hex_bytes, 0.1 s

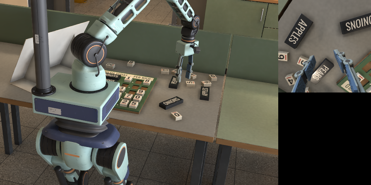R 262 761 1728, -1 100 1, -75 0 -66, 58. Base. Camera 850, 3 45 89, 100 -6 0

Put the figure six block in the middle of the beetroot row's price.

80080080080080080094C800745800
